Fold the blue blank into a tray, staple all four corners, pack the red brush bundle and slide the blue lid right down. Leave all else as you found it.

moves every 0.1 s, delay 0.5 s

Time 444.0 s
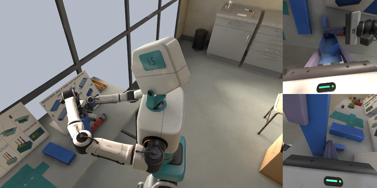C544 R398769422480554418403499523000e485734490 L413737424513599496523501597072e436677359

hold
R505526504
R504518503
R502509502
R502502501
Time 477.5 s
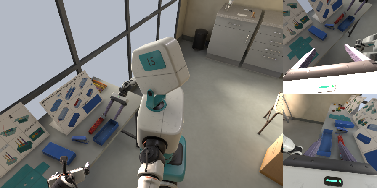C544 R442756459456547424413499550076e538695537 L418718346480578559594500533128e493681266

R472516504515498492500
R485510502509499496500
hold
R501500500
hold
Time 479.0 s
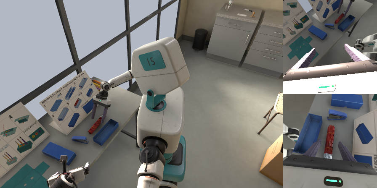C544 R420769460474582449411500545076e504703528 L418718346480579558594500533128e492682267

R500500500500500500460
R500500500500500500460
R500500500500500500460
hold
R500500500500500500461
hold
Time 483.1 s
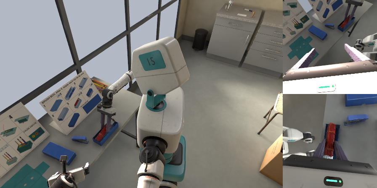C544 R438767438488589455417516553039e495701524 L418718346480579558594500533128e493681266

R501509501499499509500
R502510500499500508500
R502509500498500506500
R501508499498500505500
R501507500499500503500
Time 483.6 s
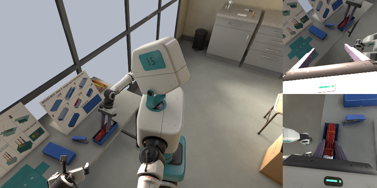C544 R436769439481586453416510553039e499703526 L418718346480579558594500533128e493681266

R501504500
hold
hold
R500500500500500501510
R500500500500500501504
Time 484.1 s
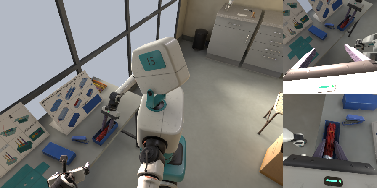C544 R437774439471582451415501552039e505706528 L418718346480579558594500533128e493681266

hold
hold
hold
hold
R500498500 L498502502500499500484
R501485502 L488510513500494500500
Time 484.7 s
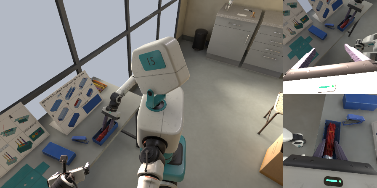C544 R437775439470582451415499552045e506706528 L418718346480579558594500533128e493681266

R502471504 L477519524500489499500
R503465507 L472523530500487499500
R504466510 L471524530499486500500
R504466520499501500500 L472524530499486500500e467514516
R504467530499503500540 L472523530499486500500
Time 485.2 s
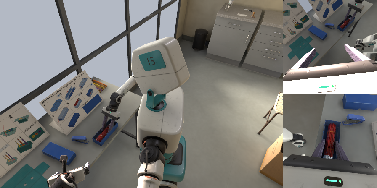C544 R437775439470582451415500552043e506706528 L418718347479579558594500534128e492681267

R504468535499503500540 L471523530499486500500
R504469536499503500540 L471524529499486500500
R504469537499503501540 L471524529499486500500
R505469537499504501540 L472523529500486501500
R505468536499504500540 L472524529500486501500
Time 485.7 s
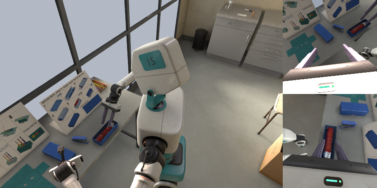C544 R439757445469582451415500553043e511698532 L404730362468580551584499554112e476690273

R505469536499503500540 L472524528499486500500
R504469536499503500540 L472524528499486500500
R504469537499503500540 L472524528499486500500
R505469536499503500536 L472524528499486500500
R505471534500503501500 L474522527499487500500
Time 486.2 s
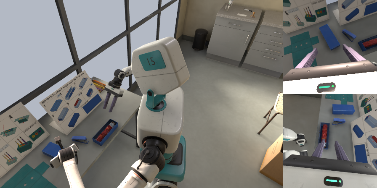C544 R441740465464580452419499559043e529688537 L389743378457581540568499574112e458699288

R502482521500502501500 L484513516499491500500
R500494507500501500500 L494504504
hold
hold
hold
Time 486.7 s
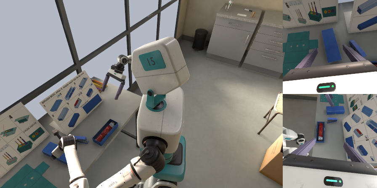C544 R444722484461579452423500564127e541683538 L374756394450582527547499588112e445708311

hold
L496513501
L492525502
L491528502
L492525501
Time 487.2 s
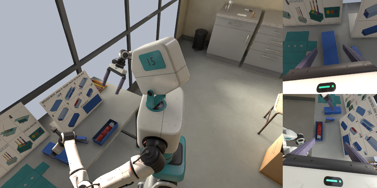C544 R445718490460579453424500565127e543682537 L370759398448582523540500592112e443709318

L494521501
L496517502
L497509501
hold
L500500500
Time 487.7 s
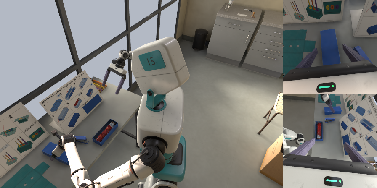C544 R445718490460579453424500565127e543682537 L366769399448582522540500592112e443712321

L501500500500500500460
hold
L500500500
hold
hold
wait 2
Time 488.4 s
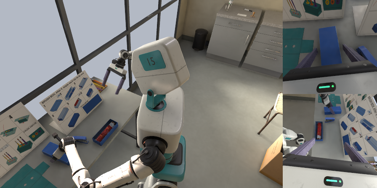C544 R445718490460579453424500565127e543682537 L365775400448582523540500592112e444715323

hold
L502486502500501500495
L506474503500504500500
L511472505500510499500
L515478508500515499500
L518480510500518498500
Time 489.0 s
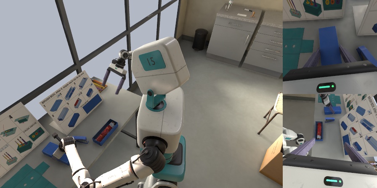C544 R445718490460579453424500565127e543682537 L365775400448582522540500592076e444715323

L520480510500519498500
L521480510500519498500e499487490
L521480509500518498500
L521481510500518498500
L521482510500518498500
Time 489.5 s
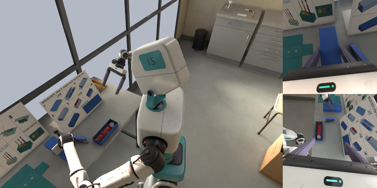C544 R445718490460579453424500565127e543682537 L370763403453583531555500584076e443711319

L521484510500519498500
L521486509500519498500
L521489508500518498500
L522491509500518498500
L522493509500518498500
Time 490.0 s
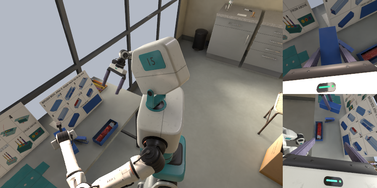C544 R445718490460579453424500565127e543682537 L382753408469584545580498560076e443705314

L523495509500518498500
L524498509499519498500
L525501509499519498500
L526505510500518498500
L526509509500518498500
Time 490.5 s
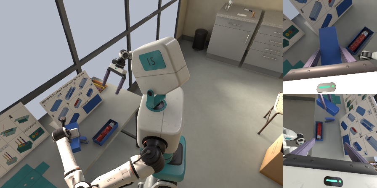C544 R445718490460579453424500565127e543682537 L394746413489585552596495529076e442702315

L525512508500518498500
L525514508500518498500
L525514509500518498500
L526514508499518498500
L525515508499518498500
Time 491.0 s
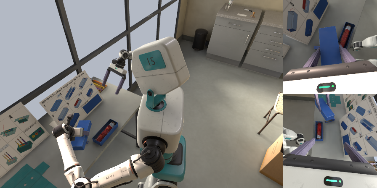C544 R445718490460579453424500565127e543682537 L407747417510585552600492494076e440702319

L523514507500517499500
L514508504500511499500
hold
L501500500500500500500
hold
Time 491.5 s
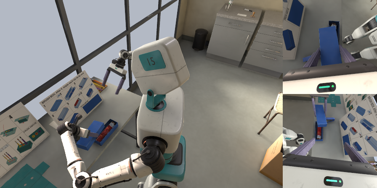C544 R445718490460579453424500565127e543682537 L421754422530585544591489461076e439706327

hold
L507502514
L515503529
L520504535
L519503535
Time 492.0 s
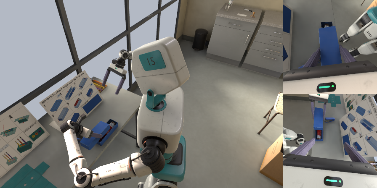C544 R445718490460579453424500565127e543682537 L426757423536584540585488449076e439708332

L516506530
L513509524
L508511514
L502511504500500501500
L498507497
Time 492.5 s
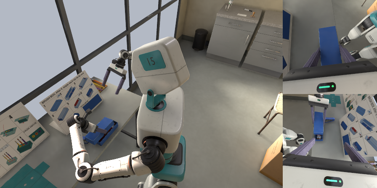C544 R445718490460579453424500565127e543682537 L433758435536584540585487449076e439709339

L497503495500500500500
L497501496501500499500
L498501497
L499502498502500499500
L500502498503500498500
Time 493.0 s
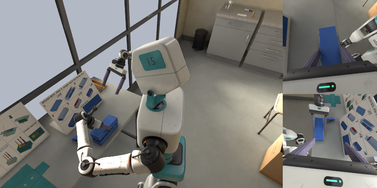C544 R445718490460579453424500565127e543682537 L437763443536585540585488449076e440711347

L501502498
L502501498501500499500
L504501498501500501500
L504501498502500502500
L503502498502500503500
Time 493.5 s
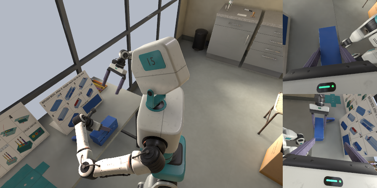C544 R445718490460579453424500565127e543682537 L436764442537583542585488449076e440712344

L501502499503500504500
L501502500503500505500
L501503500503500505500
L501504500502500503500
L500506500501500502500
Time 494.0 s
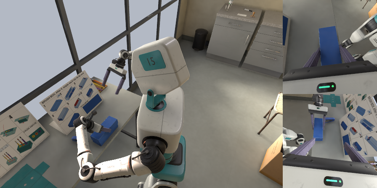C544 R445718490460579453424500565127e543682537 L438765440536582545585490448076e441714341

hold
hold
hold
L499506500
L500512500
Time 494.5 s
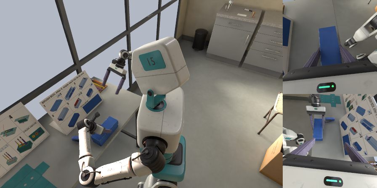C544 R445718490460579453424500565127e543682537 L438767440530582548586499448076e442716337

L500514501
L500513500
L500511500
L500509500
hold
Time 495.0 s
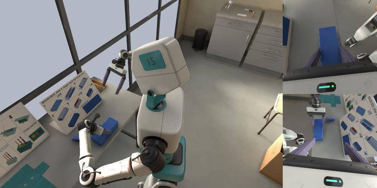C544 R445718490460579453424500565127e543682537 L438769440529582548585500448076e442716337

R500501500
hold
hold
L500500500
hold
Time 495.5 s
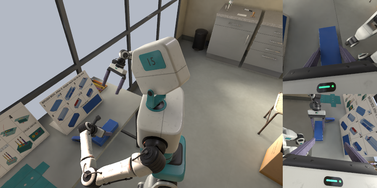C544 R445718490460579453424500565127e543682537 L438774441529582549586500448076e443719337

hold
hold
L500500500500500500524
hold
hold
hold
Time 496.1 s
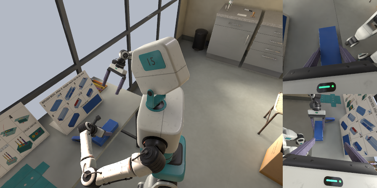C544 R445718490460579453424500565127e543682537 L438774441529582549586500448076e443719337

hold
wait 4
L499491498
L498480495500500500528
L499472491
L503469488
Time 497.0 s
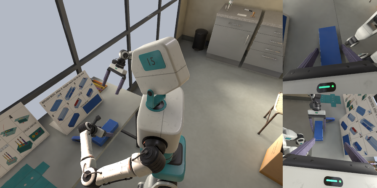C544 R445718490460579453424500565127e543682537 L438774441529582549586500448100e443719337

L509467485
L516467481
L518467479
L518468479
L513478486
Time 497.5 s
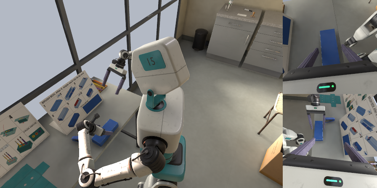C544 R445718490460579453424500565127e543682537 L438765438529582549586500448106e442716334

hold
hold
hold
L500500500
hold
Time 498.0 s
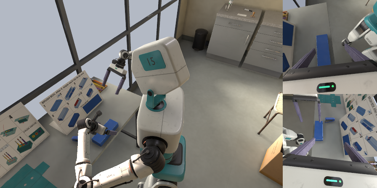C544 R445718490460579453424500565127e543682537 L446747427528582549586501449128e441709323

hold
hold
hold
hold
hold
